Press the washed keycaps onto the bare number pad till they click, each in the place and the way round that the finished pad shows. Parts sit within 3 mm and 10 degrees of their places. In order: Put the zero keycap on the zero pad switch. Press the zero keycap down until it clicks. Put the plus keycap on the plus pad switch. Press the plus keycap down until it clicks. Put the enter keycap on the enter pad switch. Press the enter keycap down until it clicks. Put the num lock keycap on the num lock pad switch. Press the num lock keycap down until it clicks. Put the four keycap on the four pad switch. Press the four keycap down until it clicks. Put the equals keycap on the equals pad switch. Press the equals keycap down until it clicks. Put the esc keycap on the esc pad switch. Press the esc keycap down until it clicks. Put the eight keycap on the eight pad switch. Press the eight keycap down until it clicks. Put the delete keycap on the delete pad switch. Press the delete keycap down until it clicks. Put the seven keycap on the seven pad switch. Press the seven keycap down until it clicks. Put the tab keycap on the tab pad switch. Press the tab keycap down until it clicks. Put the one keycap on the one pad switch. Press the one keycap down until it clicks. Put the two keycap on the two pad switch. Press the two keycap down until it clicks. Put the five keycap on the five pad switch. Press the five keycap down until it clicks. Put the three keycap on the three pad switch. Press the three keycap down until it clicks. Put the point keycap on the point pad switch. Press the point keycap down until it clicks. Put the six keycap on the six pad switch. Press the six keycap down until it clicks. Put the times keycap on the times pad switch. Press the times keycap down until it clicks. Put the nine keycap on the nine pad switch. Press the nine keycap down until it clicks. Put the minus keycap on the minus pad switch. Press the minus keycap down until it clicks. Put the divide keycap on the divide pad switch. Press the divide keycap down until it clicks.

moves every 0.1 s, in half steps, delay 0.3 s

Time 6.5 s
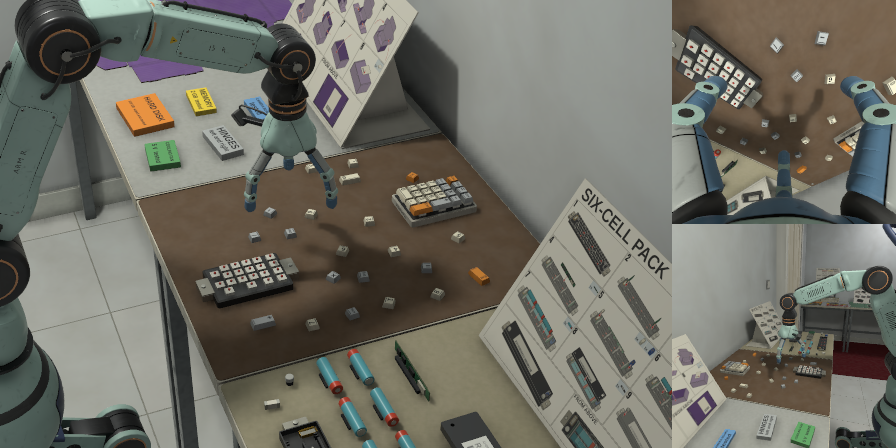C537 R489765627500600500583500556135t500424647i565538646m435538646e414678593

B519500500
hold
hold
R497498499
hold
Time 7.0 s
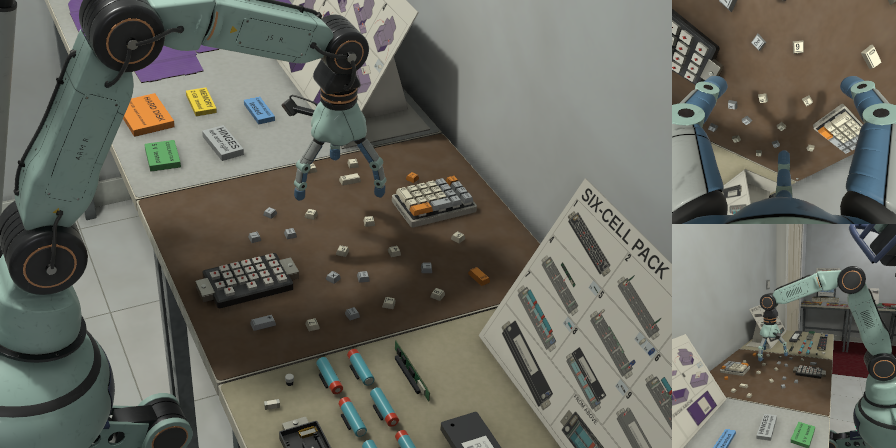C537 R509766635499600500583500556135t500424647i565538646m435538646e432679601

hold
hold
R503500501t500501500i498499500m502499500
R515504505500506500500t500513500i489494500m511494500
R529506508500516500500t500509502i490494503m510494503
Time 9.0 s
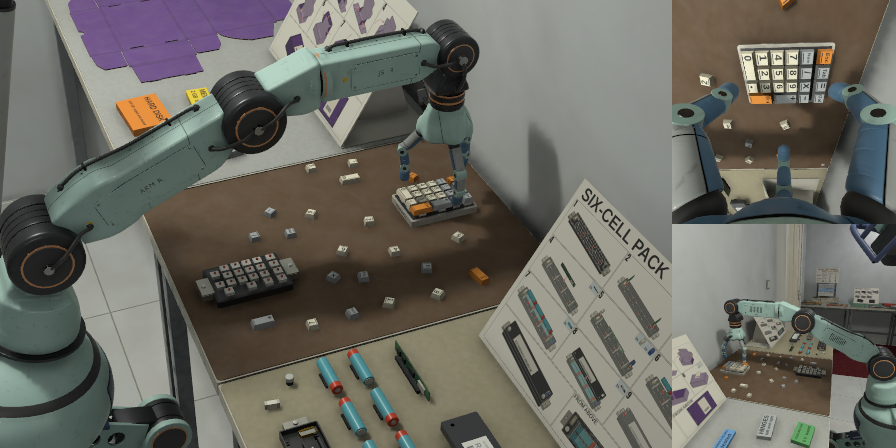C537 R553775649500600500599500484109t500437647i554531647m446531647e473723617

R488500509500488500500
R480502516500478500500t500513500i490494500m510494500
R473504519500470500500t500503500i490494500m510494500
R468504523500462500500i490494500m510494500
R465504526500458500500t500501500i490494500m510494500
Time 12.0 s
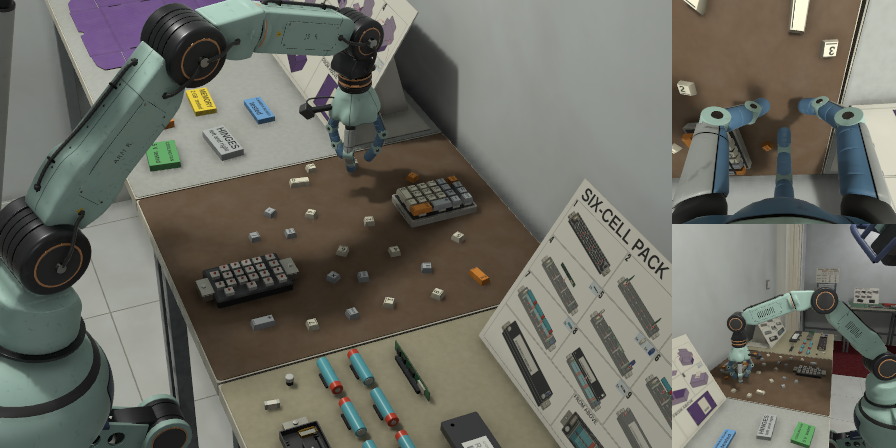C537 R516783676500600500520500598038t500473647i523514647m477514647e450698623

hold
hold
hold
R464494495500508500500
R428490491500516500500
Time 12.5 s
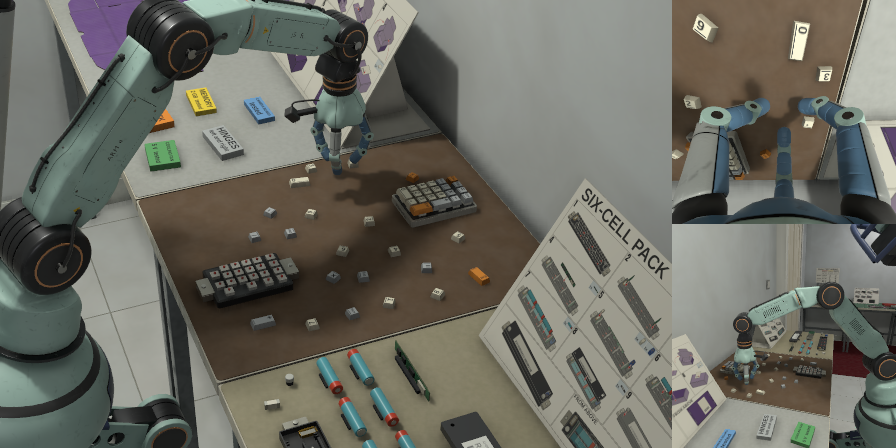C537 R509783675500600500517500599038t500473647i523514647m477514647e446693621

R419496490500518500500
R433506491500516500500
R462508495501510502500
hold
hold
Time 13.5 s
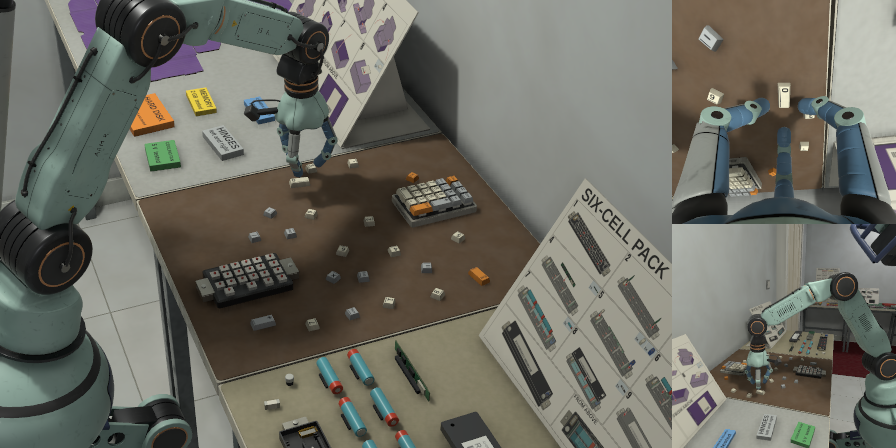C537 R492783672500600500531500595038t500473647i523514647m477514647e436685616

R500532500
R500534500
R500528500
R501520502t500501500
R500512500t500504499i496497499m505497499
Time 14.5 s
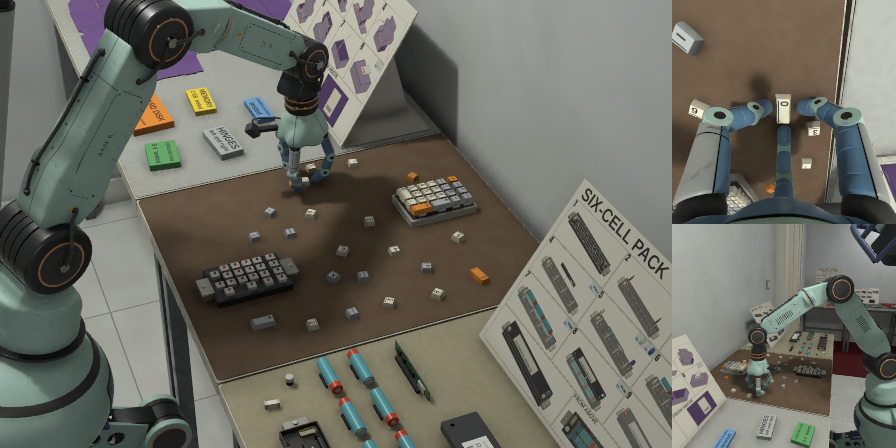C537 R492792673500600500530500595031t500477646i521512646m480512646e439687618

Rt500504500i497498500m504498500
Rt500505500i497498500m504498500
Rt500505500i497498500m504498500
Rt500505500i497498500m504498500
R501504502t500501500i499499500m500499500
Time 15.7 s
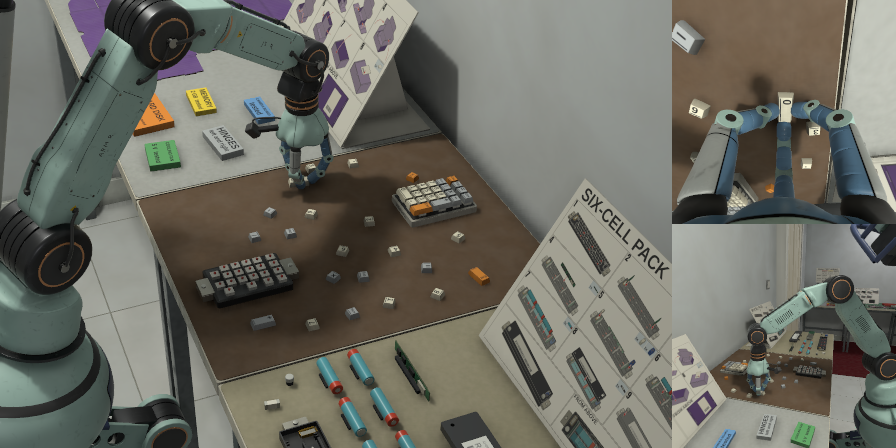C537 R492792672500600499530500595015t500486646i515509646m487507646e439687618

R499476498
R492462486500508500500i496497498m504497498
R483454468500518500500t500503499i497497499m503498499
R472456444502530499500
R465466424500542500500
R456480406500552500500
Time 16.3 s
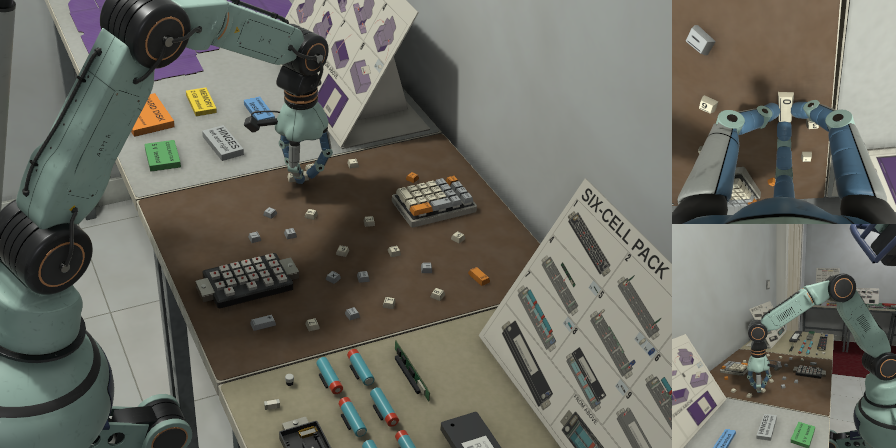C537 R492787671500600500532500595015t500486647i515509646m488508646e437685616

R450494397500556500500
R448500391499560503500t500504498i495497498m504497498
R450500391499560503500t500505498i494497497
R450500391498560501500
R447500390498560501500i495497497
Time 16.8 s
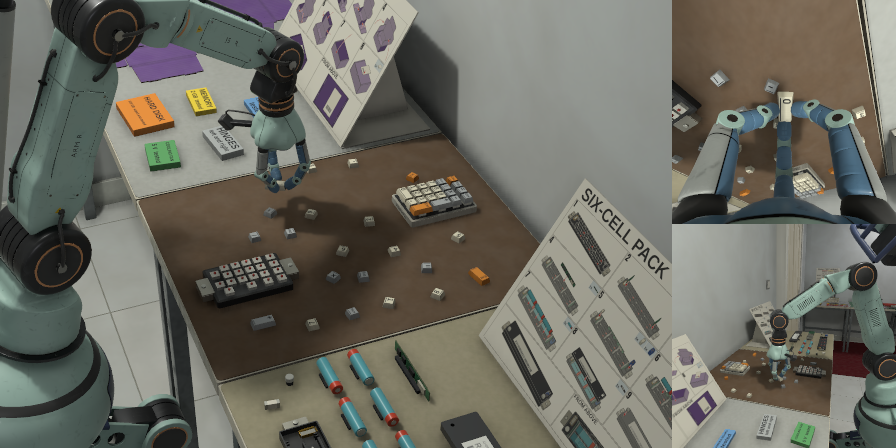C537 R481780649501600501567499574015t500486647i515509647m487508646e422675600

R448500391498560501500m505497498
R449500393498558501500
R456504406498552501500
R463508420498544501500
R474510443498530501500
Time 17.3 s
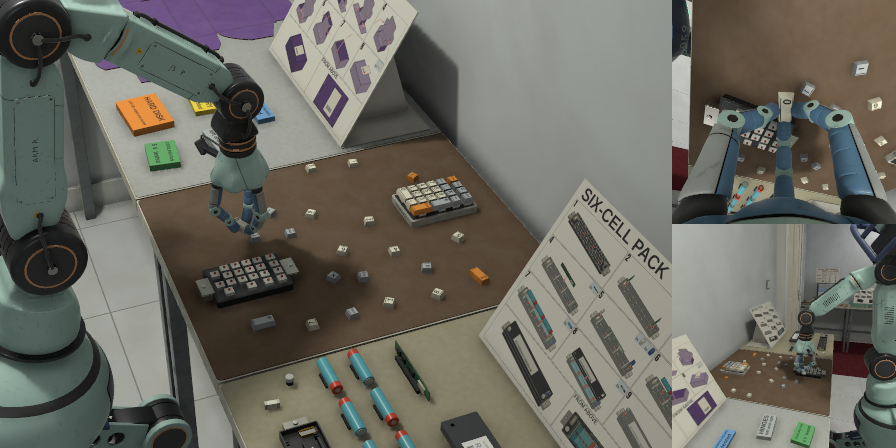C537 R467780619501600501597499525015t500486647i515509646m487507646e401670587

R485512465498520501500
R494508483t500504498i497497498m504498498
Rt500503498m503498498
R500500500498500501500
Ri497497499
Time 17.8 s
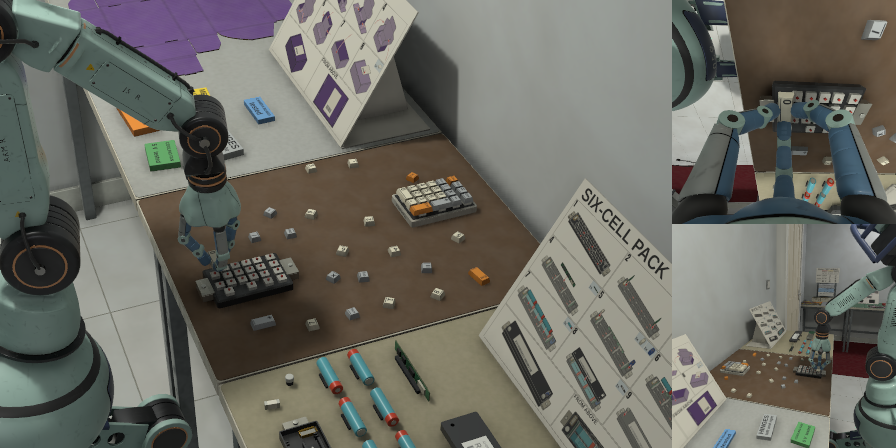C537 R458782600501600501599499489015t500486647i515509646m487507647e387670588

hold
R502500499
R503504497500502500500
R504508494
R503512497500502500500
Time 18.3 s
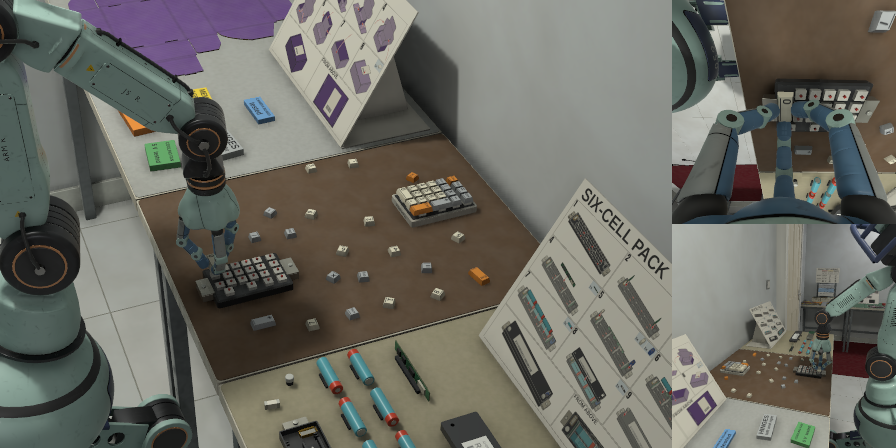C537 R458783600500600500599500488015t500486646i516509646m488507646e387670588

R502514499
R500510500
Rt500503499i497498498m502498499
Rt500501500i499499500m501499500
Rt500499500i501501500m499501500
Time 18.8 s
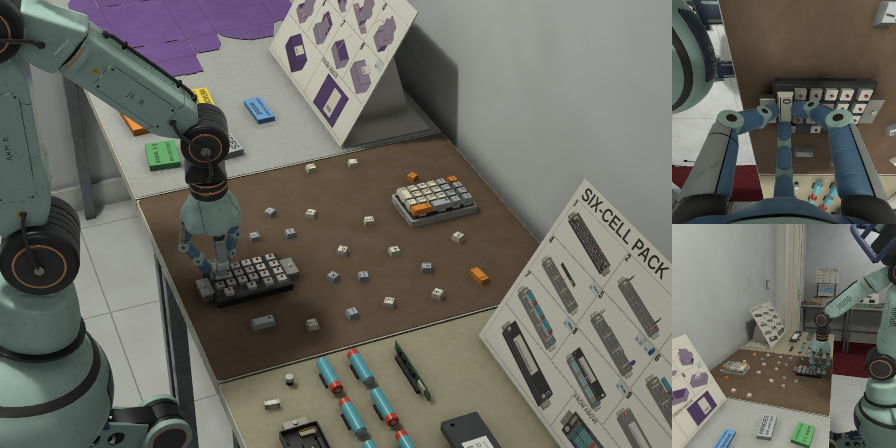C537 R459785599500600500599500486015t500486646i516509646m488507646e390670589

Rt500497500i503502500m497502500
Rt500495500i505503500m495503500
Rt500493500i505503500m494503500
Rt500495500i502501500
hold
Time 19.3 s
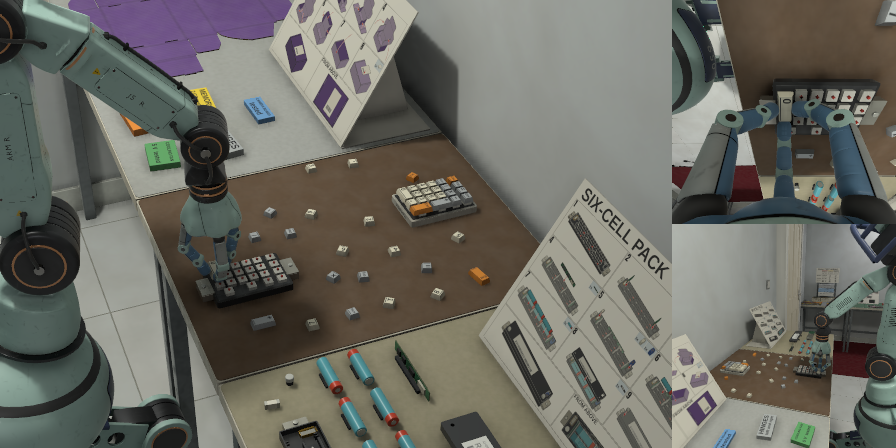C537 R459785599500600500599500486018t500484647i517510647m487508646e390670589

Ri499499500
hold
hold
R497490510t500505500i496498500m504498500
R496482519
R497488514t500505500i496498500m504498500
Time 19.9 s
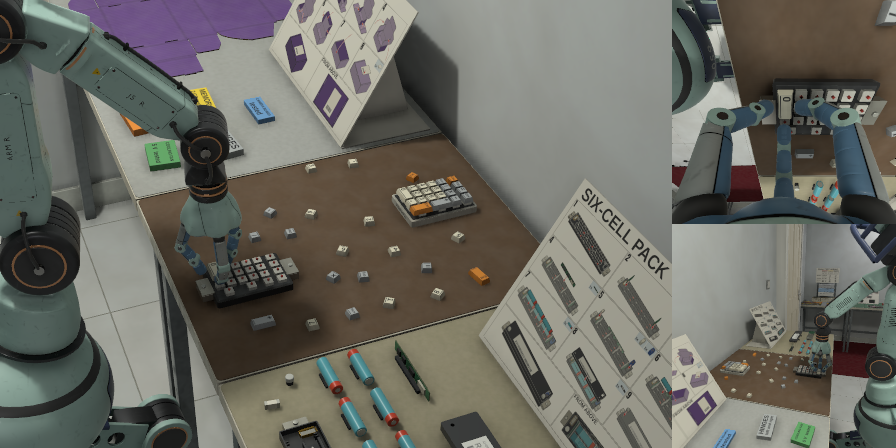C537 R459785599500600500599500486029t500478647i520511646m481511646e390670589

Rt500505500i496498500m504497500
Rt500505500i496498500m504497500
Rt500505500i496498500m504497500
Rt500505500i496497500m504498500
Rt500505500i496497500m504498500
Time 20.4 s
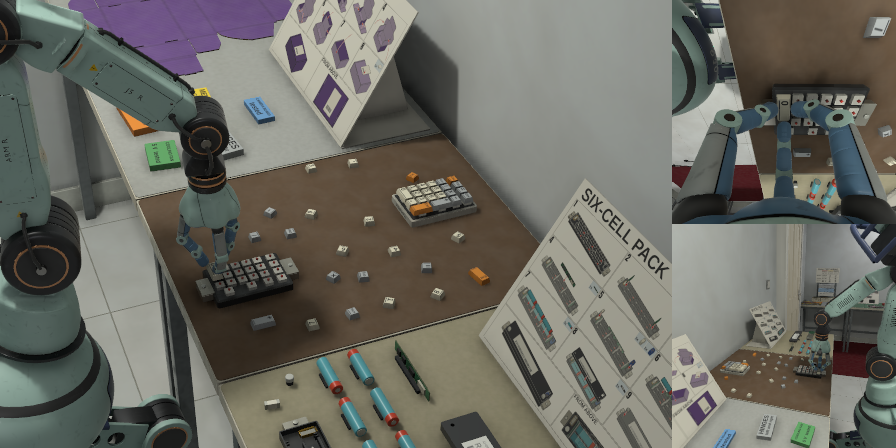C537 R458783601500600500599500486017t500485647i515509647m485509647e388670588

Rt500505500i495497500m504498500
R500502500t500505500i495498500m505497500
R500506500t500505500i495498500m505497500
R500510500i495497500m505497500
R500512500t500504498i495497497m505497497
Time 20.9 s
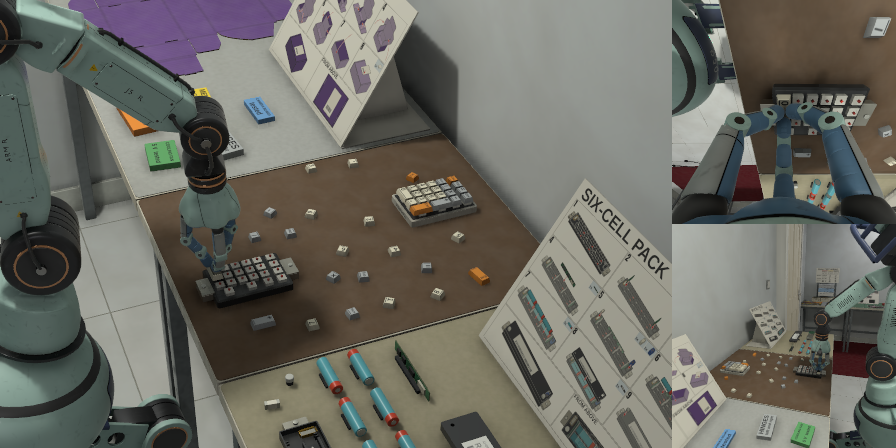C537 R458783601500600500599500486003t500492647i509505647m491505647e388670588

R500518500t500514492i483490489m517490489
Rt500523485i473484478m527485478
R500516500t500527481i469481472m531482472
Rt500526482
Ri470482473m530482473
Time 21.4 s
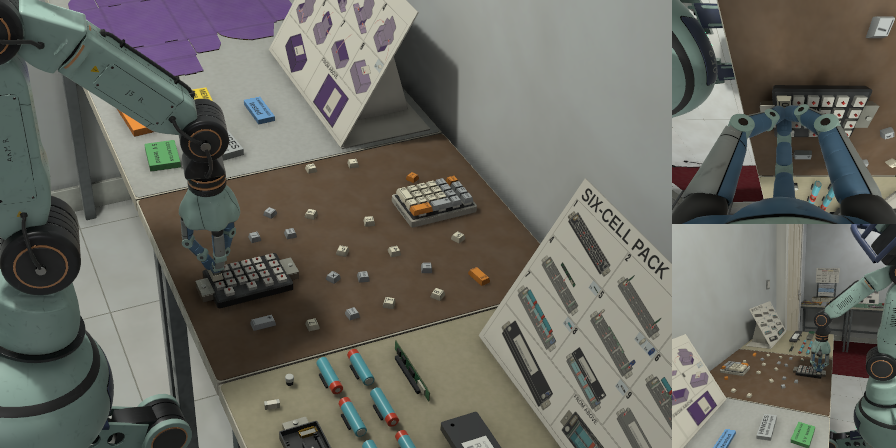C537 R458784601500600500599500486000t500494647i506504647m494504647e389669588

E502500
E517503
E546507
E580512
E608516
E625518
E627518
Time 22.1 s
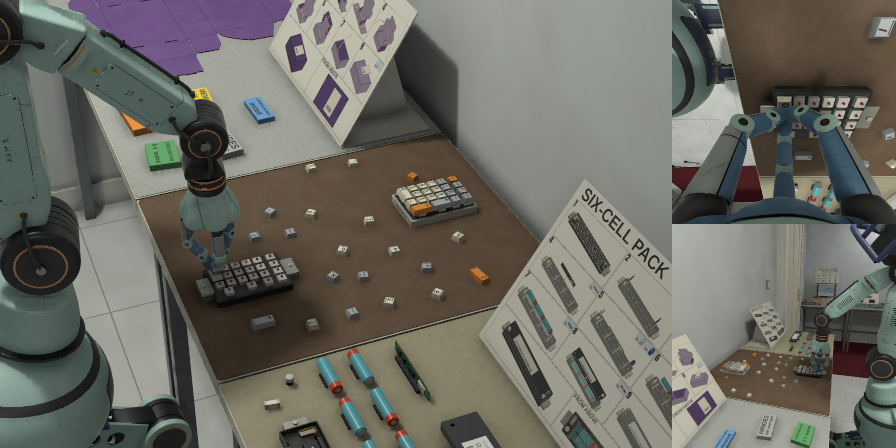C537 R458784601500600500599500486000t500495646i505504646m495504646e389670588

Rt500524483i471483474m529483474 E612516
E583512
Rt500523483i472484474m529484474
Rm528485474
Rt500522483i472485474
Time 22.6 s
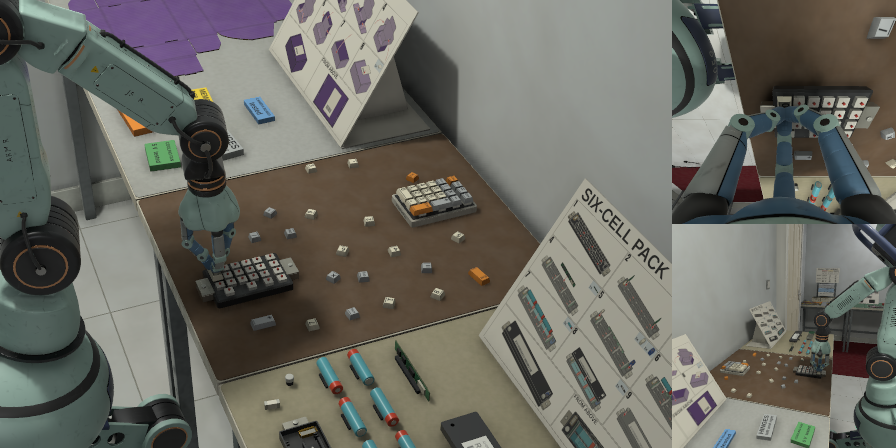C537 R458784601500600500599500486000t500495646i505504646m495504646e389670588

Ri473485475
Rt500521483i473486475m527486475
hold
Rt500520484i474487476m526487476
R500506500t500521485i473486477m527486477
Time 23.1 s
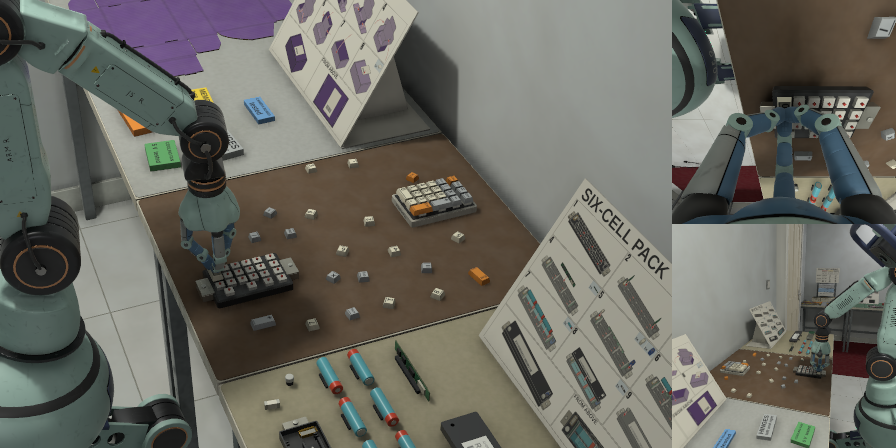C537 R458785601500600500599500486000t500495645i505504645m495504645e390670588

R500494500t500496503i504503503m496503503
R504482497500498500500t500483503i513508503m487508503
R509474487500494500500t500481502i517510502m484510502
R519476474500486500500t500483501i514507501m486508501
R532488458500476500500t500492500m492504500
R542498443499468502500i503501500m497501500
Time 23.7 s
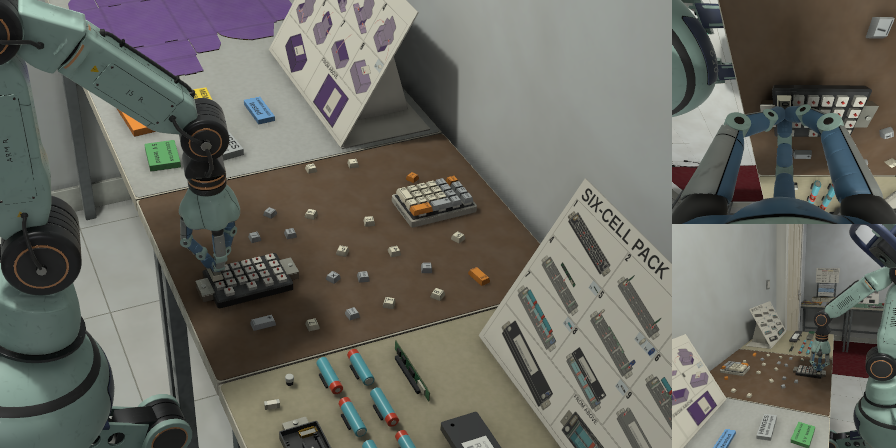C537 R458783601500600500599500487004t500491646i508506646m492506646e388670588

R550500434497462501500
R552502430498460499500t500501500m500499500
R547508435498464499500i499499500
R539512446498470499500m501499500
R527514462498478499500
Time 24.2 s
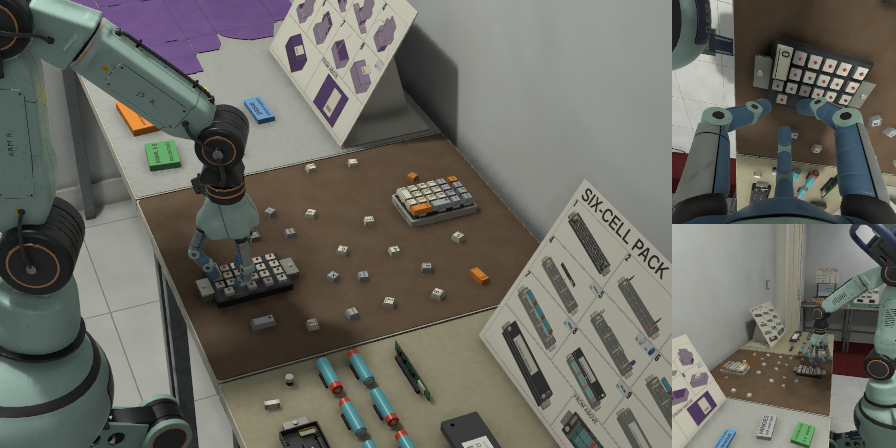C537 R467780589500600500599500511035t500475646i522513647m479513647e395670594

R517512477498486499500
R507506490
hold
hold
R500512500
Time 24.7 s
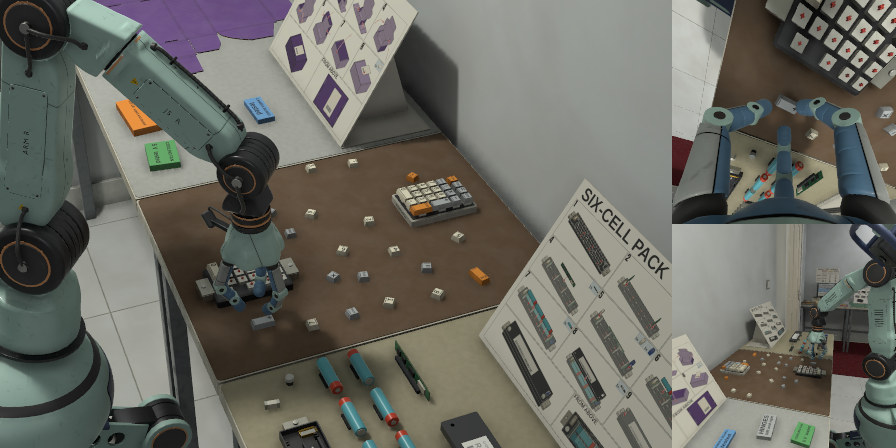C537 R477783576500600501593500536032t500476646i521512647m479512647e407671595

R502524501
R502532501
R502532501
R500528500
R500520500t500501500
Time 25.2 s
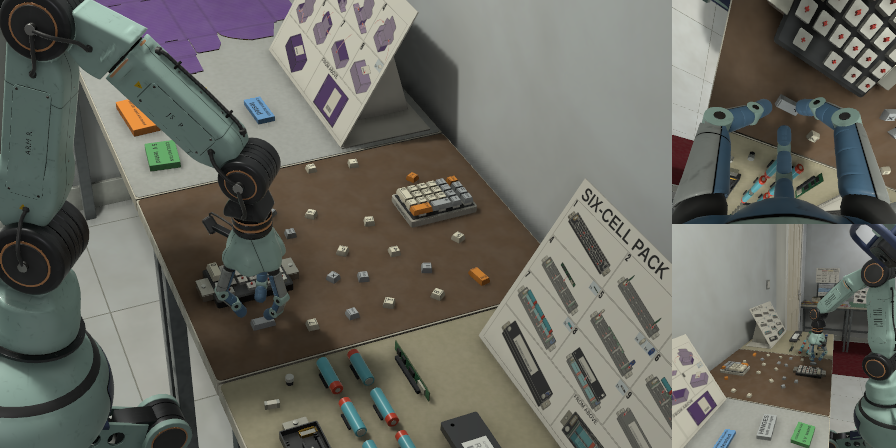C537 R477786576500600500593500536032t500476646i521512647m479512647e409671594

R500512500t500503499i495497498m504497498
Rt500504500i496497500m504497500
R500502500t500504500
Rt500503501i498498501m502499501
Rt500504500i497498500m504498500
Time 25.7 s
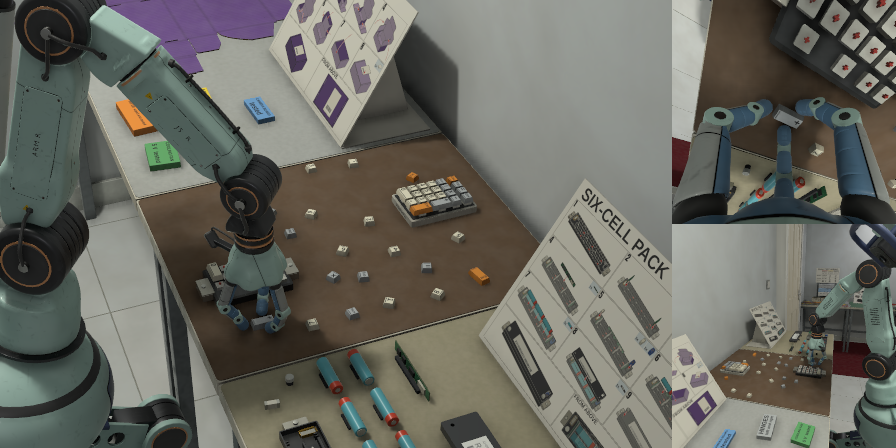C537 R477792576500600500593500536031t500477646i520512646m480512646e414672593

Rt500504500i496498500m504498500
Rt500505500i496498500m504498500
Rt500504500i496498500m504498500
Rt500502499i497499498m503498498
Rt500503498i494497497m506497497
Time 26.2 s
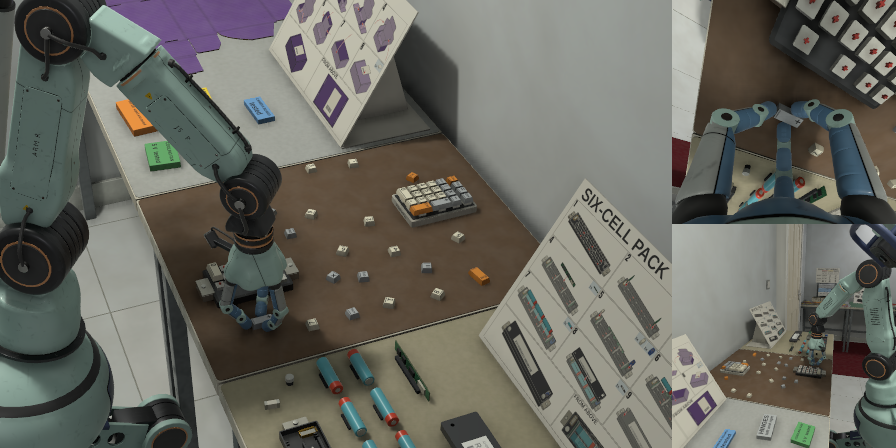C537 R477792576500600500593500536019t500482646i515509646m485509647e414672593

hold
hold
R501490498i495498498
R501476498
R500462500
R496454507
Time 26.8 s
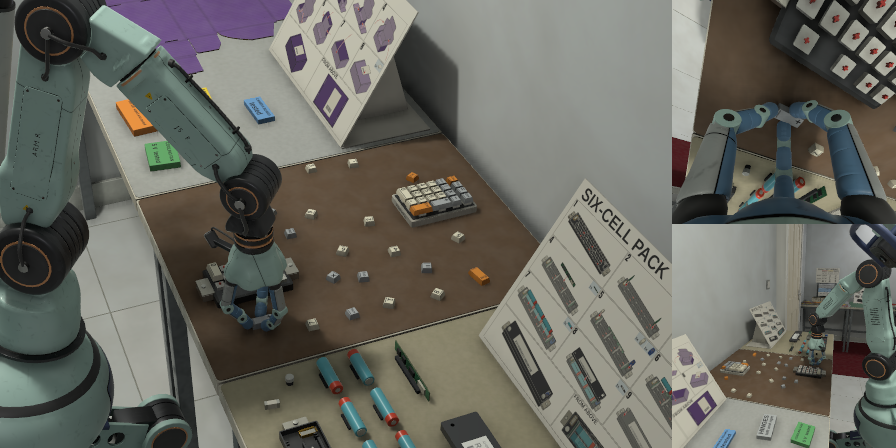C537 R477792576500600500593500536016t500484646i514508646m486508646e414672593

R488464539
R480482574
R477498583
R480508571
R487508541
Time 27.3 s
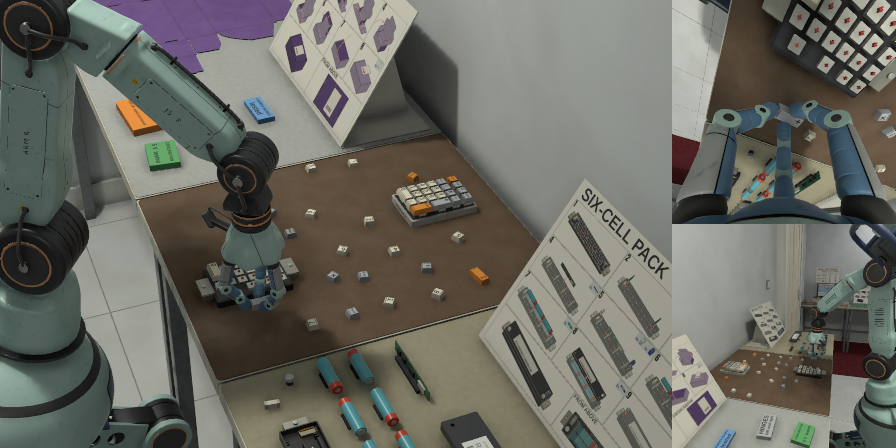C537 R476783579501600500593499536016t500484646i514508646m486508646e406671595

hold
R499500502
hold
R500502500
R500506500502498501500
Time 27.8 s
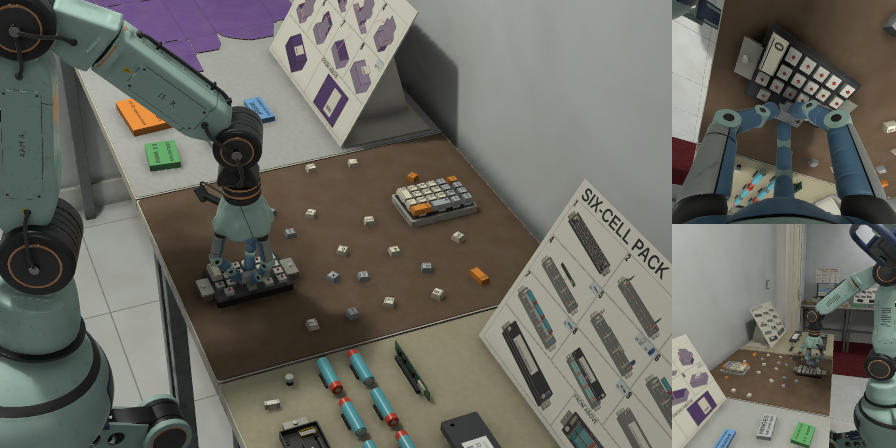C537 R472783594500600499593500536016t500484646i514508646m486508646e401670593

R500508500
R500510500
R499510502
R499508502
R500504500498500499500t500502499i497498498m504498498
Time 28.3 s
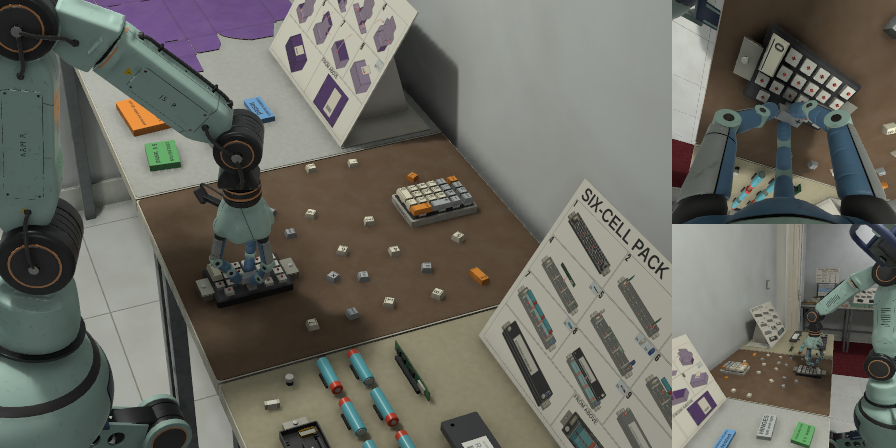C537 R472784594500600500593500537016t500484646i514508646m486508646e401670593

Rt500501500i499499500m501499500
Rt500499500i501501500m499501500
Rt500497500i503502500m497502500
Rt500495500i504503500m496503500
Rt500496500
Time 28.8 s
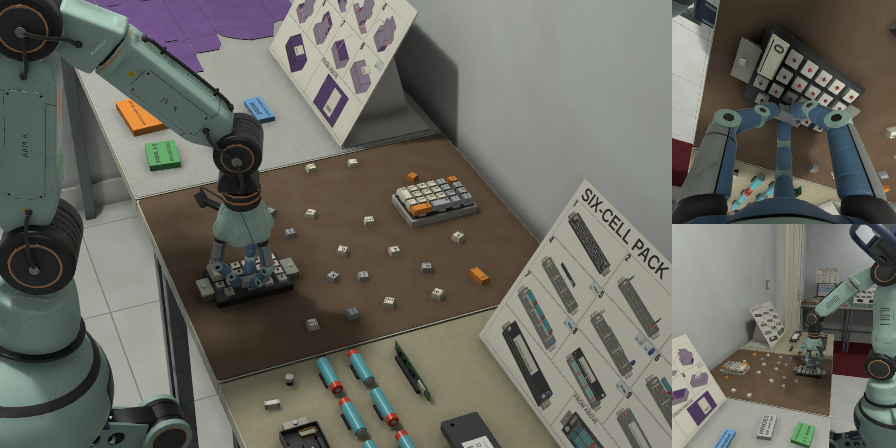C537 R472786594500600500593500537016t500483646i514508646m486508646e402670593

Rm497502500
Rt500499500m498501500
hold
Ri501500500
hold
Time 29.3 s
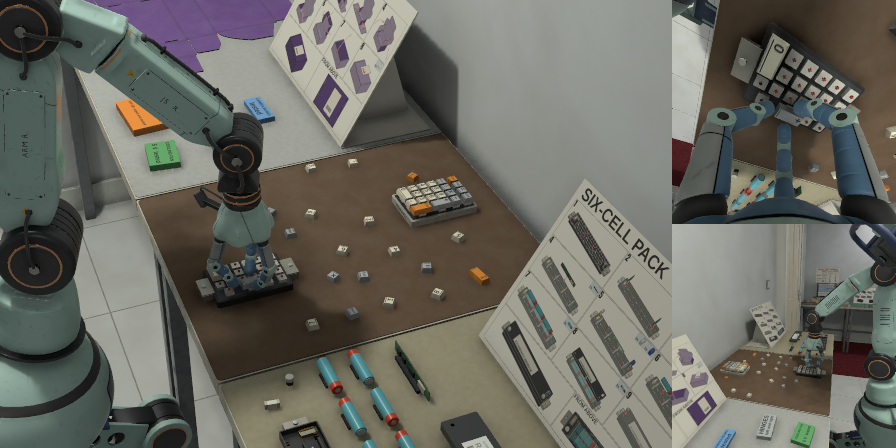C537 R472786594500600500593500537027t500478646i519511647m481511647e402670593

hold
R507490504t500505500i496498500m505497500
R512480507
R507486504t500505500i495498500
Rt500505500i495497500m505497500
Rt500505500i496497500m505497500
Rt500505500i495497500m505497500
Rt500505500i495497500m505497500
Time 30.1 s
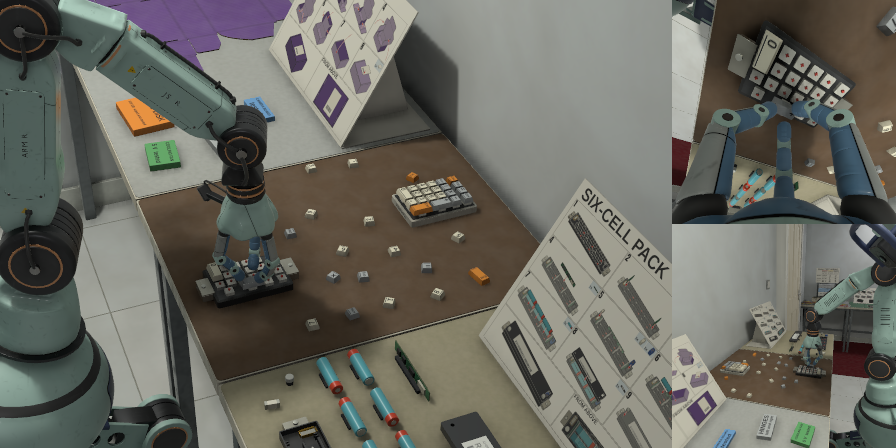C537 R473783595500600500593500537019t500483646i516509647m485509647e402670592

R500502500t500505500i495497500m505497500
R500506500t500505500i495497500m505497500
R500510500t500505500i495497499m505497499
R502512501t500502499i496498498m504497498
R500516500t500511494i485492491m515491491
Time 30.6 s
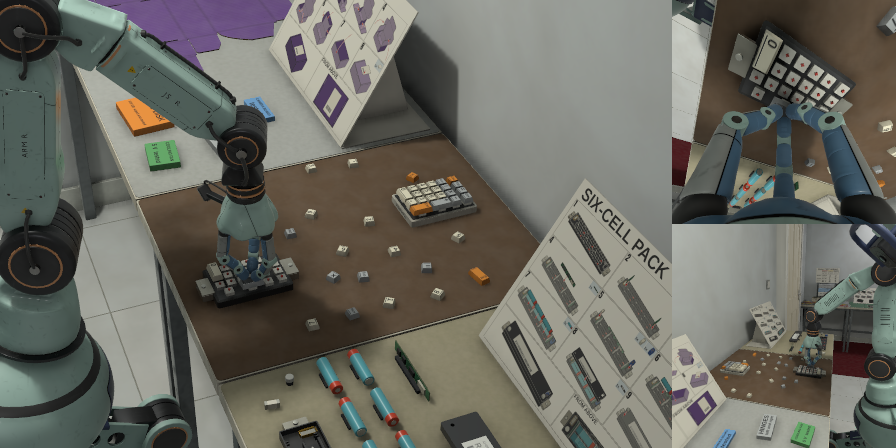C537 R473783595500600500593500537004t500490647i509505647m492505647e402670593

R500516500t500520487i475486480m526485480
Rt500526483i469483473m532482472
hold
Rt500524484
Ri471483474
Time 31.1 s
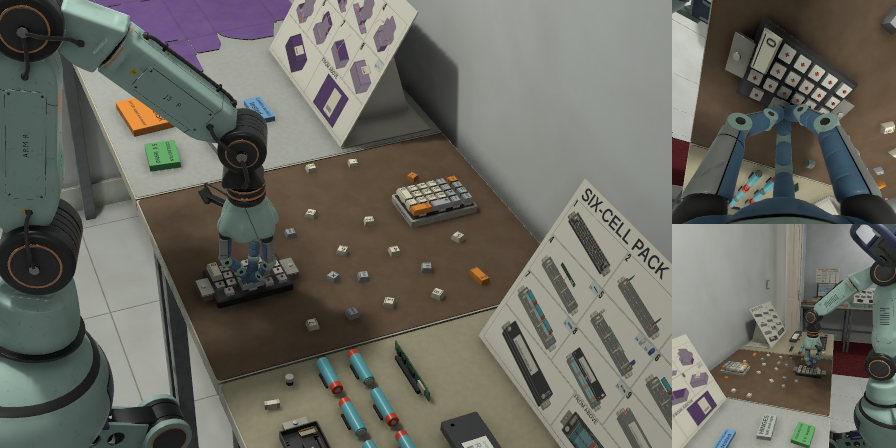C537 R474784595501600500593499537000t500493646i506503646m494503646e403670593

R497500501
R501488503t500523484i472483475m530483474
R516476504t500514490i480489484m520488483
R535474503t500496498i499500496m501500496
R561486506500502500500t500486500i514508500m486508500
R584496509500504500500t500484501i515509501m485509501
R604500513500504500500
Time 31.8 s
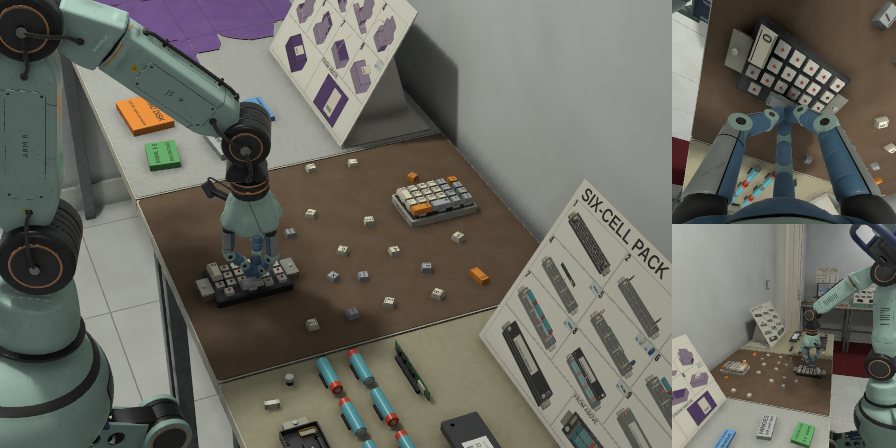C537 R476781595500600500593500537000t500493646i505503646m495503646e403670593

R616500513500504500500t500493501
R619500512501504498500
R620500513501504498500m499501500
R619500515501504498500
R622500514499504497500
